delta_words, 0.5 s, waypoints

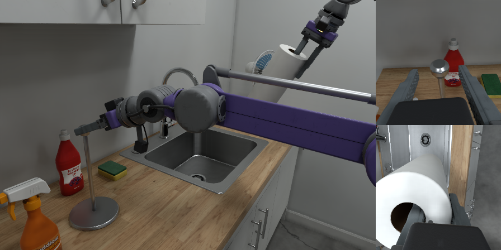R 320 131 797, -34 90 27, 71 43 -55, 29. L -244 262 635, -79 42 44, 49 0 87, 59. Camera 553, 1 37 93, 100 -3 0

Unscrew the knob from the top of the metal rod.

R up 1 tipaway 0 close 3 L left 27 down 16 away 17 close 11
